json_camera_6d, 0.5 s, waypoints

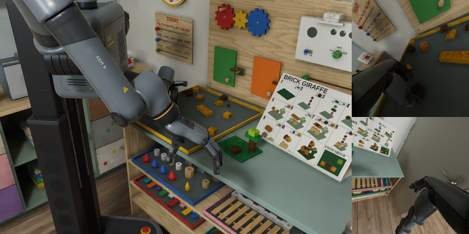R 42 110 817, 1 88 47, 99 4 -11, 96, tips 17 -13 122, 29 106 123, 6 107 125, -18 107 121. L -11 -67 1658, 3 88 47, -11 47 -88, 50, tips 17 -13 123, 27 -80 125, 6 -80 124, -13 -40 67. Base. Camera 1464, -1 -89 -47
{"right": {"position": [0.042, 0.110, 0.817], "rotation": [0.117, -0.464, 0.878, 0.993, 0.044, -0.109], "gripper": 0.096, "thumb": [0.017, -0.013, 0.122], "index": [0.029, 0.106, 0.123], "middle": [0.006, 0.107, 0.125], "ring": [-0.018, 0.107, 0.121]}, "left": {"position": [-0.011, -0.067, 1.658], "rotation": [0.993, 0.026, -0.113, -0.112, 0.470, -0.875], "gripper": 0.050, "thumb": [0.017, -0.013, 0.123], "index": [0.027, -0.080, 0.125], "middle": [0.006, -0.080, 0.124], "ring": [-0.013, -0.040, 0.067]}, "base": [0.000, 0.000, 0.000]}

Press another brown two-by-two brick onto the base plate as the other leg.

{"right": {"position": [0.042, 0.110, 0.817], "rotation": [0.117, -0.464, 0.878, 0.993, 0.044, -0.109], "gripper": 0.096, "thumb": [0.017, -0.013, 0.122], "index": [0.029, 0.106, 0.124], "middle": [0.006, 0.107, 0.125], "ring": [-0.018, 0.107, 0.121]}, "left": {"position": [-0.011, -0.047, 1.667], "rotation": [0.993, 0.026, -0.113, -0.112, 0.470, -0.875], "gripper": 0.034, "thumb": [0.017, -0.022, 0.123], "index": [0.026, -0.070, 0.125], "middle": [0.006, -0.070, 0.124], "ring": [-0.013, -0.040, 0.066]}, "base": [0.000, 0.000, 0.000]}
